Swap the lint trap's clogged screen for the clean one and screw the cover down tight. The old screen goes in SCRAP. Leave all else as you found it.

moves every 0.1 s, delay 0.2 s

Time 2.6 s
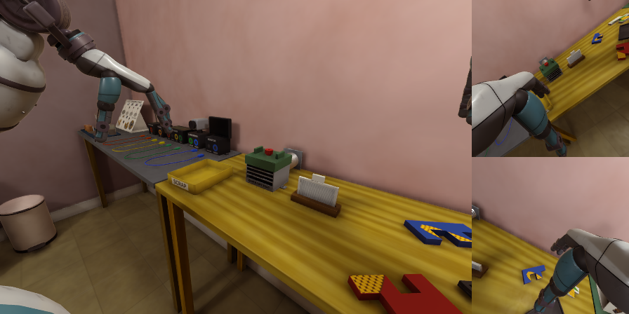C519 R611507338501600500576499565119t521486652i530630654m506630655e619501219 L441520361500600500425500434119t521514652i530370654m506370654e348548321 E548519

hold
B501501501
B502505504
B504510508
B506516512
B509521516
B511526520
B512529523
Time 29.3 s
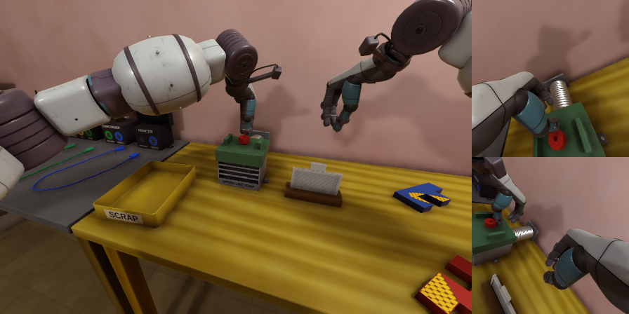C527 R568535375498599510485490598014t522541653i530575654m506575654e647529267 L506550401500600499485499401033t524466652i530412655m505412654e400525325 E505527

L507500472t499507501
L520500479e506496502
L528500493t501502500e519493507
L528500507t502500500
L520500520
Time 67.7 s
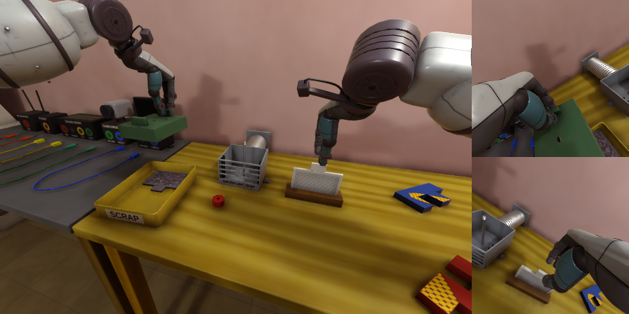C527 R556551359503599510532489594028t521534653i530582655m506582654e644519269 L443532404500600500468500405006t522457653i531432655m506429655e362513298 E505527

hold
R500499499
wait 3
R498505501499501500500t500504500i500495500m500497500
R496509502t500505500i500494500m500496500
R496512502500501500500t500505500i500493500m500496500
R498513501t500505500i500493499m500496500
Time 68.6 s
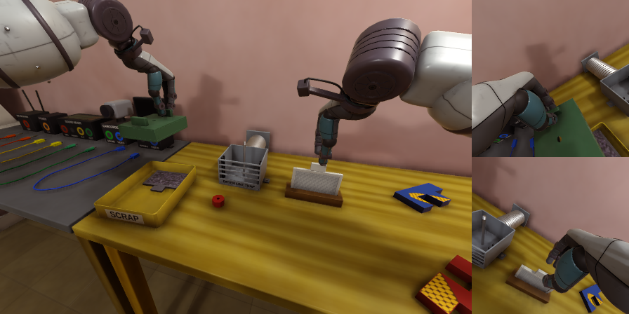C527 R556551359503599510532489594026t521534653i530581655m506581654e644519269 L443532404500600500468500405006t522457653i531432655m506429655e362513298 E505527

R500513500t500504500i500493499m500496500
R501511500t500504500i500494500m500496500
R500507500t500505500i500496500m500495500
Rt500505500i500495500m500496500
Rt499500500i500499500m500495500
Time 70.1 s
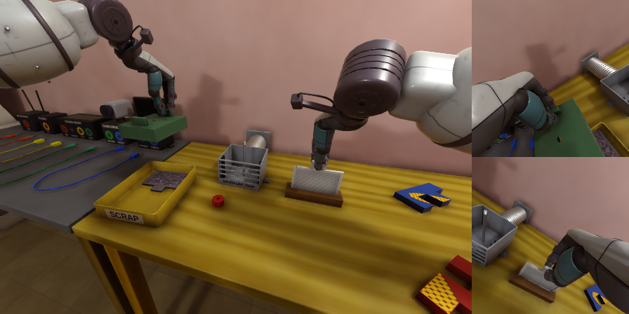C527 R555555359503599510533489594002t521545653i529568655m505569654e644520270 L443532404500600500468500405006t522457653i531432655m506429655e362513298 E505527

R499460500
R490454504e487477508
R478458508e477473517
R462473513e469478527
R451490517e462486535
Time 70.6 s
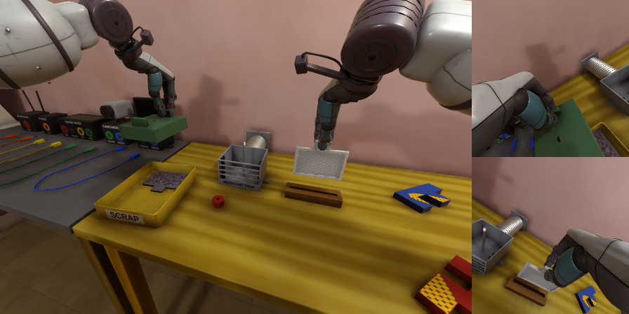C527 R553537360503599510533490594002t521545653i530567655m505569654e638511274 L443532404500600500468500405006t522457653i531432655m506429655e362513298 E505527

R446500520e458489537
R446501520e456490535
R446500519e455490532
R446500519e453491530
R448499518e454493527
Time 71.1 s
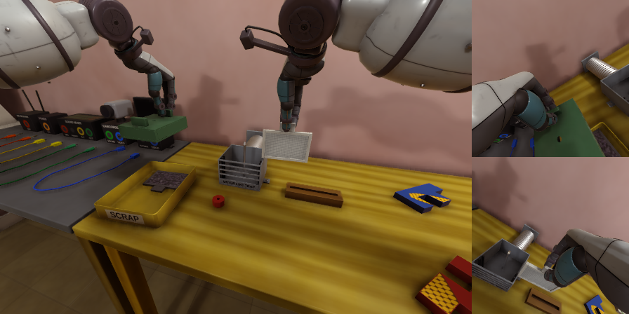C527 R528532370504600509533490594002t521545653i530567655m505569654e617504292 L443532404500600500468500405006t522457653i531432655m506429655e362513298 E505527

R453501517e458496523
R466505512e469498516
R480508507
R492505503
hold
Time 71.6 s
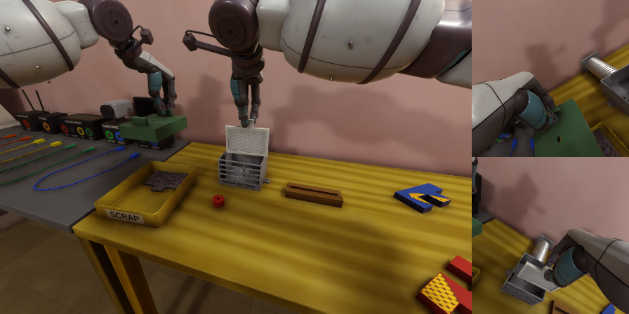C527 R505533378504599509533490594002t521545653i530567655m505569654e599502303 L443532404500600500468500405006t522457653i531432655m506429655e362513298 E505527

hold
hold
hold
R501503500499501501500
R502505501498502502500
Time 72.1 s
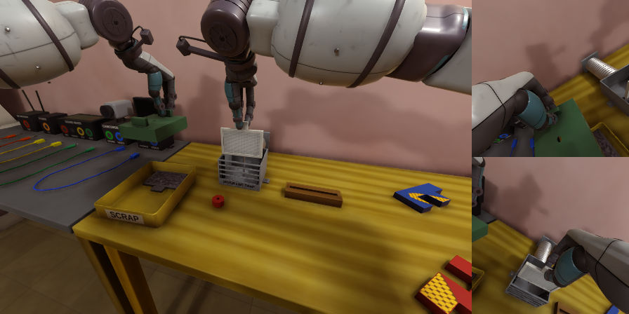C527 R504534379504599510533489594002t521545653i530567655m505569654e598503303 L443532404500600500468500405006t522457653i531432655m506429655e362513298 E505527

R501505501
R500504500500501501500
R500503500
R500503500
R500504500
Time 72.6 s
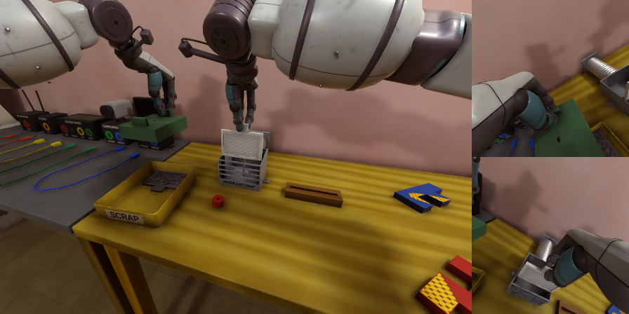C527 R504536379502600509535491593002t521545653i530567655m505569654e598504304 L443532404500600500468500405006t522457653i531432655m506429655e362513298 E505527

R500505500 Lm500504499
R500506500
R500507500
hold
hold
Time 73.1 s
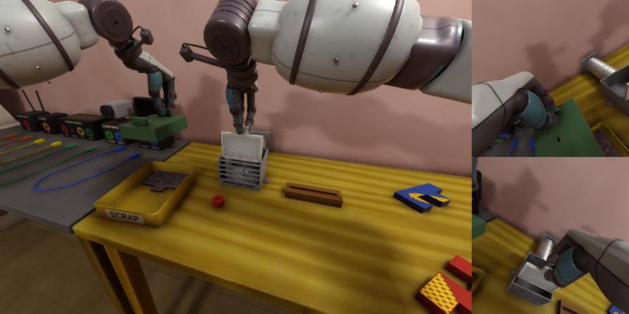C527 R504538379502600509535491593002t521545653i530567655m505569654e599505304 L443532404500600500468500405006t522457653i531432655m506429655e362513298 E505527

R500502500
hold
hold
R500508500
R500515500
R500521500e502506501
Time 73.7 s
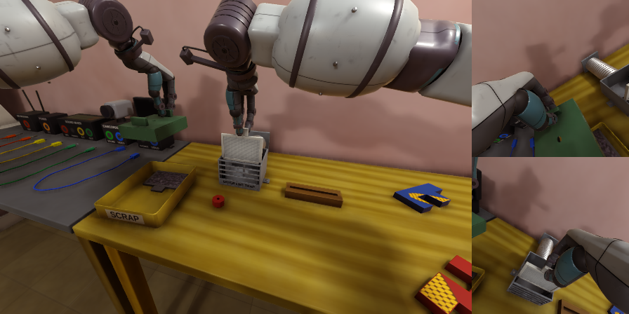C527 R504539379502600509535491593002t521545653i530567655m505569654e599506304 L443532404500600500468500405006t522457653i531432655m506429655e362513298 E505527

R500523500
R500523500
R500524500499500500500
R501524500
R501524500
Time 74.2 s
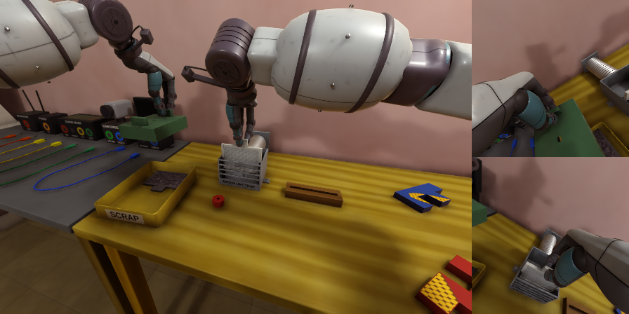C527 R504548379502600509535491593002t521545653i530567655m505569654e600509305 L443532404500600500468500405006t522457653i531432655m506429655e362513298 E505527

R500521500
R500518500e502507501
R500515500e500504501
R500512500
Lm501505498
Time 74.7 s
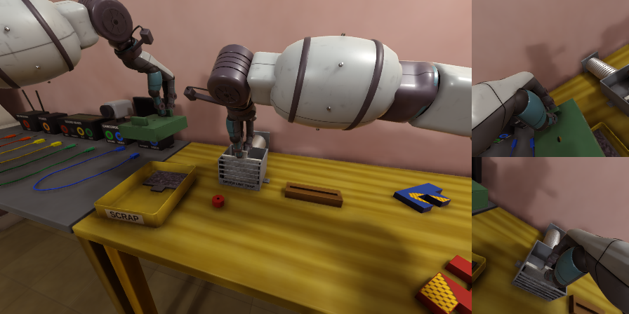C527 R504557379502600508535492593002t521545653i530567655m505569654e601514306 L443532404500600500468500405006t522457653i531432655m506429655e362513298 E505527

hold
R500507501
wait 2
R500506500t501508498i499493498m501497500
R500504500t500499500i500499500m500499500
Ri500501500m500501500
R500504500t500499500
Ri500501500
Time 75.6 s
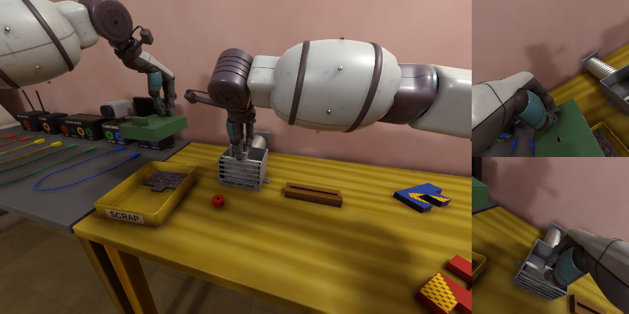C527 R504558379502600509535491593004t521545653i530568655m506569655e601515306 L443532404500600500468500405006t522457653i531432655m507429655e362513298 E505527

R500499499t500499500i500501500m500501500
R500493500t500495499i500505499m500505499
R500485500t500495500i500508499m500506500
R500476500t501498500i500506499
R502470500i500503500e498483496 L501500500500499500500
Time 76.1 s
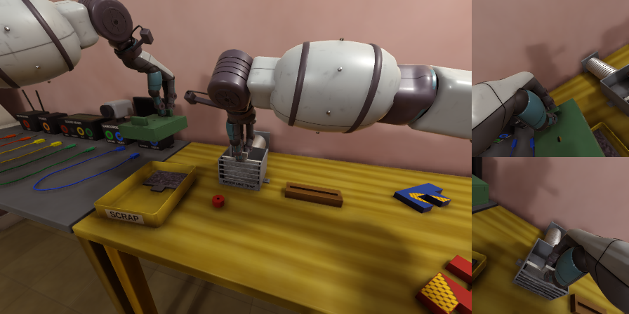C527 R504558379502600508535492593009t521542653i530571655m505572654e601515306 L443532404500600500468500405006t522457653i531432655m507429655e362513298 E505527

R511466499500498500500m501500500e507482491 L506500499500495500500
R522464498501495500500t500501500e520486485 L512500497500490500500
R538474497501491500500i500499500e537496478 L518500496500485500500
R550485496500488500500e549506472 L521500496500482499500
R556492496500487500500e553512468 L523500496500481499500
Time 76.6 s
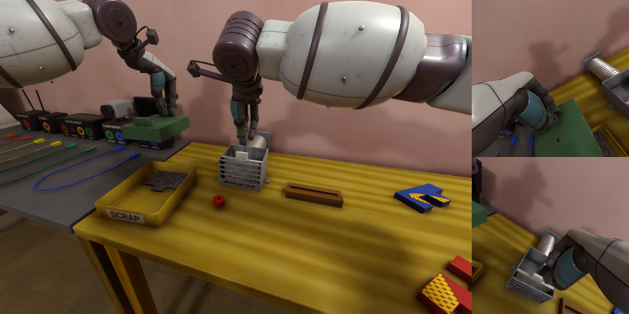C527 R508543378502600509532491594016t521540653i530576654m506576654e605508302 L446532403500600500475500403006t522457653i531432655m507429655e363512298 E505527

R556493496501488500500e550513466 L522502495500481500500
R555493496501488500500e547512464 L521502495500481500500
R554493495500487500500e544513463 L520501495500480500500
R555492495500487500500e540514463 L521500495500480500500
R555493495500488500500e536515464 L522502495499481500500
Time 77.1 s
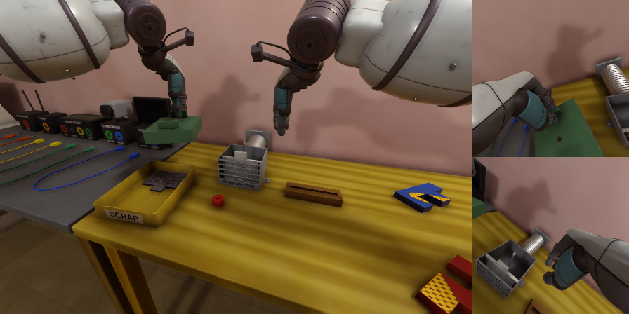C527 R535537376500600510511490599015t521540653i530576654m506576654e628512285 L456533401502600501508501400006t522457653i531432655m507429655e370506302 E505527

R552492497501488500500e531514466 L522501496499481499500
R546493497501489500500e525511470 L522500496500481499500
R535496497500492500500 L521502496500481500500
R523496498500495500500 L521501496500481500500
R511499499 L521502496499481500500
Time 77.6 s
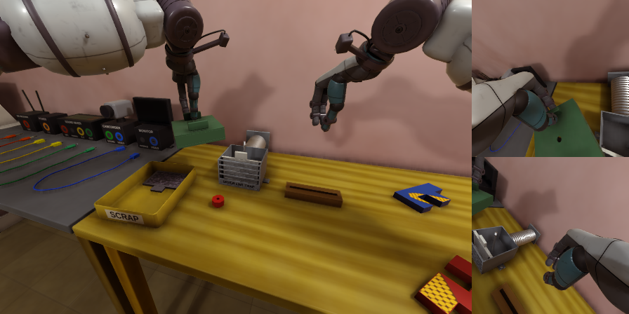C527 R561534373499599511489489599015t521540653i530576654m506576654e646519267 L467533398503600502542500409006t522457653i531432655m507429655e382500309 E505527

R504500500 L521501496499481500500
R500500501500500500500 L521501495500481500500
L521501495500481500500e533492511
L521501495500481500500e533493510
L522501496500481499500e534494510
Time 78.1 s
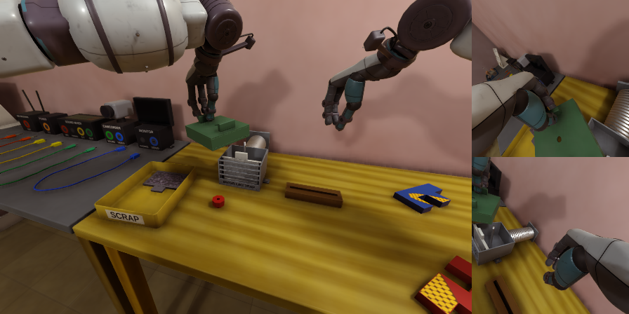C527 R568533373498599510484489598015t521540653i530576654m506576654e649521263 L478534396503600503571500429006t522457653i531432655m507429655e398497316 E505527

L522501496499481499500e534490507
L521502496499481500500e536485504
L521503495500482500500t507475491e534487503
R500500499 L519508496500483500500e531488501
L512515497500489500500e521489499
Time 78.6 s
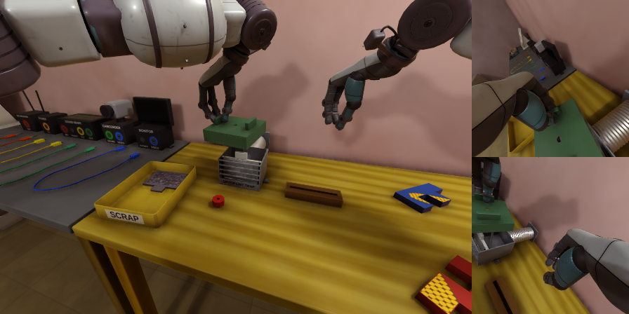C527 R568532373498599510484489598015t521540653i530576654m506576654e649521263 L489534393503600504590499457006t522457653i531432655m507429655e415492319 E505527

L505519499500495500500e511491498
L500521500e502499500
L500517500e499503501
L500511500
hold
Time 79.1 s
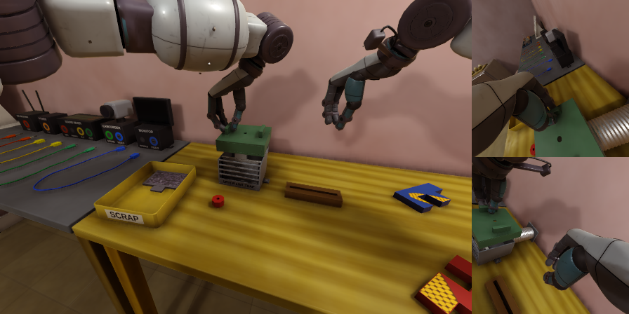C527 R568532372498599511484489598015t521540653i530576654m506576654e648521263 L494542392503600506596499473006t523457653i531432655m507429655e425487319 E505527

hold
hold
hold
hold
L500503503495499502500
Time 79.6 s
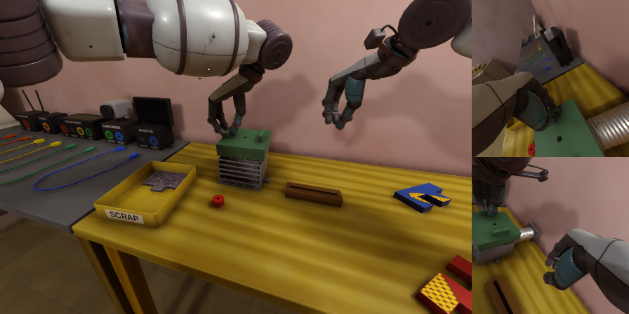C527 R568532372498599511484489598015t521540653i530576654m506576654e649521263 L495544392503600505596499473006t523457653i531432655m507429655e424488320 E505527

L500505505490499503500e520499503
L501507505492500503500e519495501
L500504502e508493498
L500504499e502497499
L499505499
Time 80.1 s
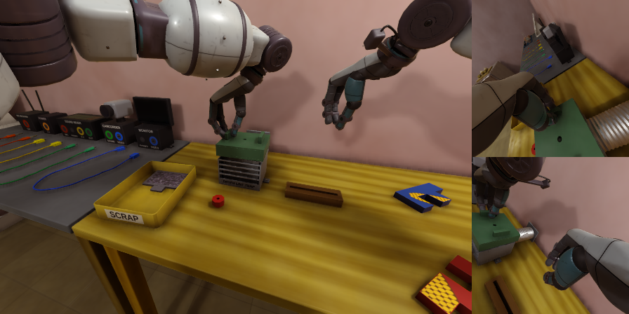C527 R568533372498599510484489598015t521540653i530576654m506576654e648521263 L494547393499600496596500474006t523457653i531432655m507429655e430487320 E505527

L500507500
L500508501
L500508500
L500507500
L500506500
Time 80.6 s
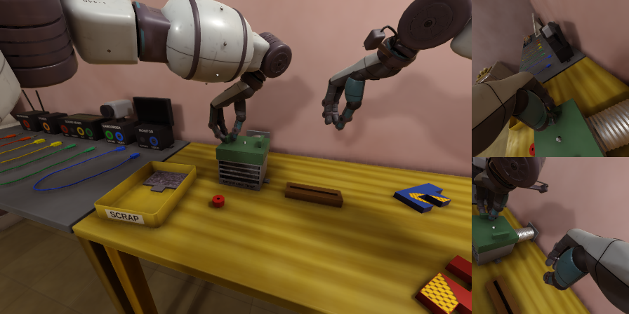C527 R568532372498599511484489598015t521540653i530576654m506576654e649521263 L494550393499600496596500474006t523457653i531432655m507429655e430488320 E505527

hold
L500505501
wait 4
L500504501t503487496i498510496m500502499
L500503501t501500500i500501500m500501500
Lt500501500i500499500m500499500
L500503500
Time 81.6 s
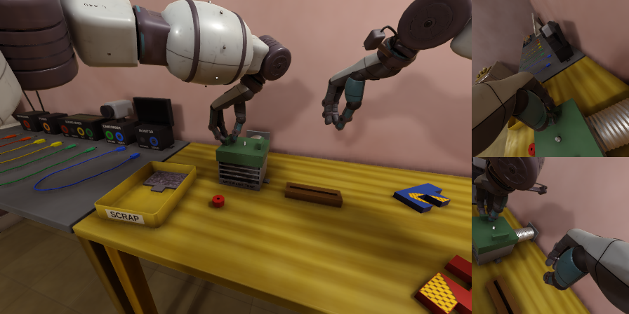C527 R568532373498599511484489598015t521540653i530576654m506576654e649521263 L494551394499600497596500474007t522458653i530431655m507429655e430489321 E505527

Lt501500500i500499500m500499500
Lm500498500
Lt500504500i500494500m500495500
L500500500t499508499i500487499m500492499
L500493500t499512499i500482499m499490500
L500484499t499513499i499482499m499489500e502491496
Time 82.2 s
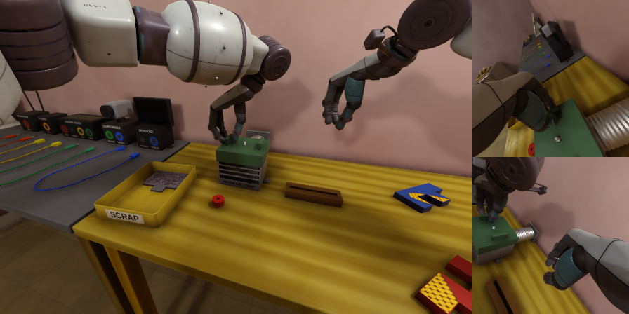C527 R568532372498599511484489598015t521540653i530576654m506576654e649521263 L494551393499600497596500474012t523460654i531430655m507426655e430489321 E505527

L499477493500503500500t500510500i499489500m499489500e496486492
L498476485500508500500t500509501i499493501m500489500e488483489
L496484475501513499500t500505501m500493500e474485487
L495494468501517499500t500502500e466488486
L494501465500518499500e463492486
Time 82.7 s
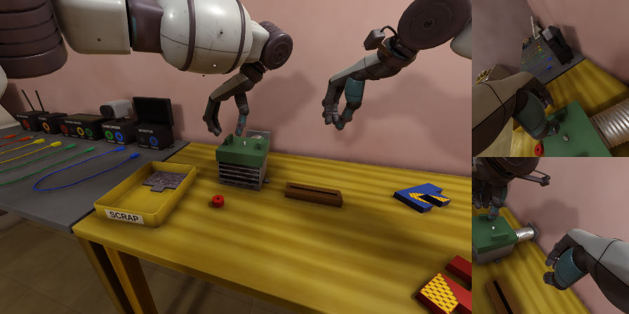C527 R568532372498599510484489598015t521540653i530576654m506576654e648521263 L494542389499600497594500467050t521478653i530407654m506408655e424483316 E505527

L494502465500519499500e464494486
L495501465500519499500e464496486
L495501465500519499500e466498486
L495502465500519499500e467499485
L494506465500519499500e467504487
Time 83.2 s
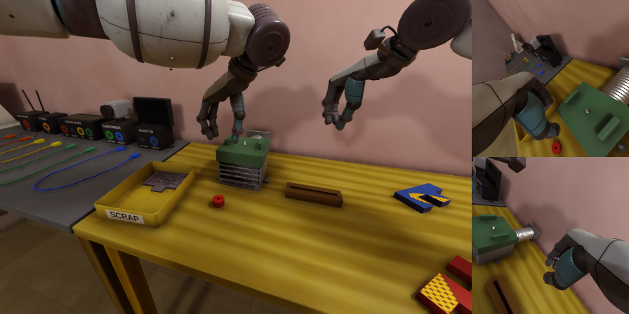C527 R568533373498599511484489598015t521540653i530576654m506576654e649521263 L491543373499600499580500440052t521478653i530406655m506406655e409480311 E505527

L494516467500518499500e466520496
L495527470500516499500e469529502
L496539480500511499500e480528505
L498545490499506500500e490522507
L500547496499502500500e498521510
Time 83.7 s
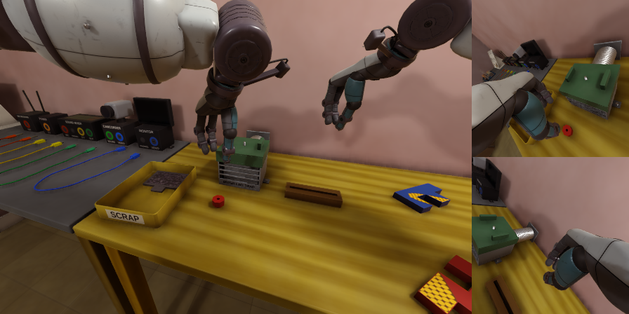C527 R568532373498599511484489598015t521540653i530576654m506576654e649521263 L488549356500600500556500417052t521478653i530406655m506406655e392486307 E505527

L501545499e501519511
L500536500
L500525500
L500513499
hold
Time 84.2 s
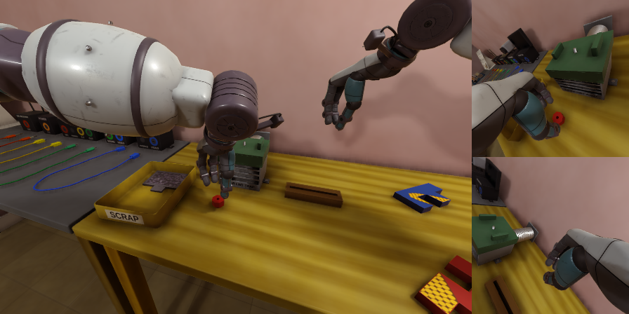C527 R568533373498599511484489598015t521540653i530576654m506576654e649521263 L488571353500600500552500414052t521478653i530406655m506406655e390496311 E505527

L500500500
hold
hold
L499505500t500498500i500502500m500502500
L498509500t500494500i500505500m500506500
L498512500i500505500
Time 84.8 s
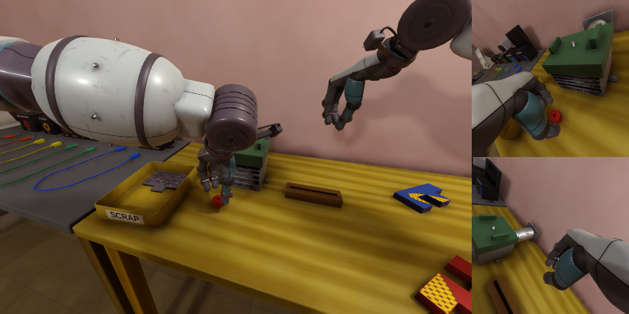C527 R568533373498599511484489598015t521540653i530576654m506576654e649521263 L488575353500600500552500414052t521478653i530406655m506406655e390498313 E505527

L499513500t500495500i500505500m500506500
L500513500t500496500i500505500m500506500e502503502
L501511500i500506500m500506500
L501506500t500496500i500506500m500506500
Lt500496500i500506500m500506500
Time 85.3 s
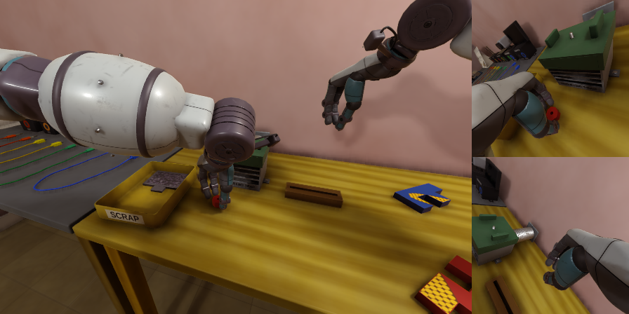C527 R568532372498599510484489598015t521540653i530576654m506576654e649521263 L487581353500600500552500414036t522471653i530414655m506415655e390501314 E505527

Lt500496500i500506500m500506500
Lt500496500i500506500m500506500
Lt500501500i500500499m500506500
Lm500506500
Lt500493499i500506499m500501499
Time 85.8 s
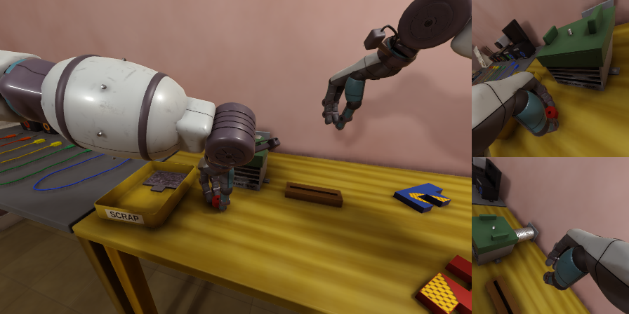C527 R568532372498599511484489598015t521540653i530576654m506576654e649521263 L487581353500600500552500414025t522468654i530421655m506424655e390501314 E505527

Lt501484497i500511498m500502498
hold
L500499500t501484496i499511497m500503498
L500494500t502484496i499512497
L500486500i499512496m500504498
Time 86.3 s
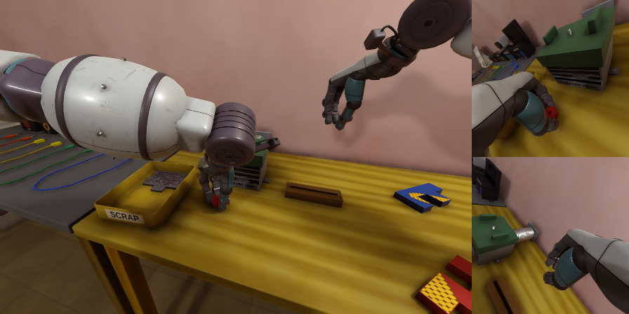C527 R568532372498599511484489598015t521540653i530576654m506576654e649521263 L487581353500600500552500414023t521467653i530422655m506426654e390501314 E505527

L500473500500503500500t502484496i500513496
L500462500500507500500t503483496e491483487
L500454500500510500500i499513496e488483485
L500449500500511500500i499514496e485496489
L501448502500512500500t503482495e486500491
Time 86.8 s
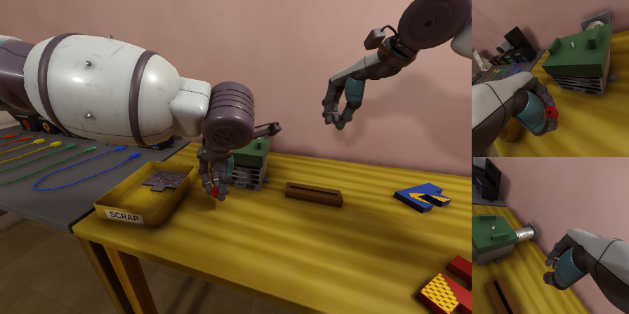C527 R568532372498599510484489598015t521540653i530576654m506576654e649521263 L487569353500600500546500411022t521466653i531422655m506426654e387495309 E505527

L502451505500513500500t503480495
L506459512500515500500t503479494i499516494e492504497
L511470518500516499500t503479494i499517494m501505498e497512504
L514485526500517499500
L516494530500518500500
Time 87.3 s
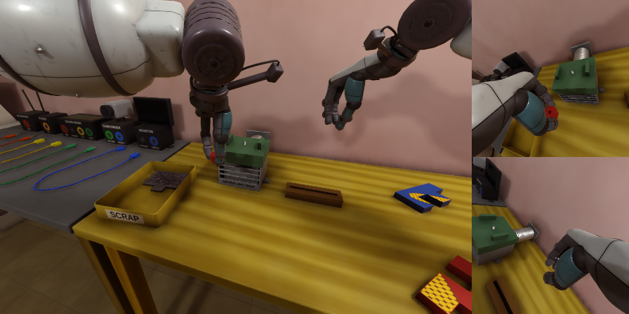C527 R568532373498599511484489598015t521540653i530576654m506576654e649521263 L489545356499600500524500403022t521466653i530422655m506426654e382497307 E505527

L517499531500518500500
L518500531501518499500
L518500532501518499500e507508508
L517501532501517499500
L518501532501517499500
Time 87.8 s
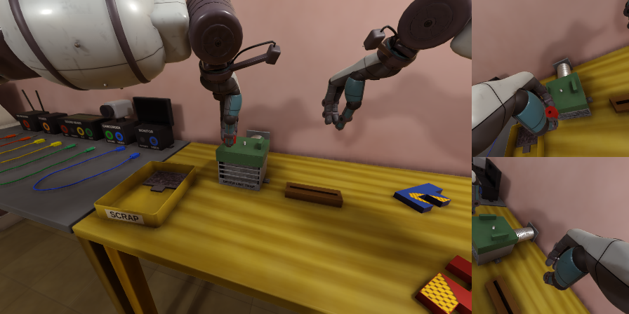C527 R568532372498599511484489598015t521540653i530576654m506576654e649521263 L497542369499600499495499400022t521466653i530422655m506426654e385501311 E505527

L518503531500517499500
L515507527500515499500
L512510522501512499500t504478494m500504499
L507512512501507499500e503507504
L503512504
